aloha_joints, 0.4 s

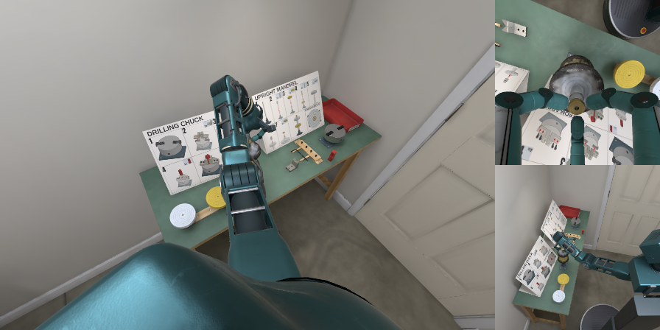R joints -56 57 58 -40 -102 -115, 454 438 267, -1 0 -100, -93 37 1, 28, tips 0 -22 135, 19 11 136, -19 11 136. Torso joints 717. Base. Head 46 52. Camera 82 54 825, 42 44 -79, 72 -69 0
[-0.982, 1.003, 1.012, -0.693, -1.786, -2.011, 0.19, 0.000, -0.022, 0.135, 0.019, 0.011, 0.136, -0.019, 0.011, 0.136, 0.717, 0.000, 0.000, 0.000, 0.806, 0.913]

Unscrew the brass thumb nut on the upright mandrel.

[-0.980, 1.192, 0.592, -0.710, -1.931, -1.470, 0.11, 0.000, -0.020, 0.136, 0.012, 0.007, 0.136, -0.013, 0.007, 0.137, 0.717, 0.000, 0.000, 0.000, 0.806, 0.913]
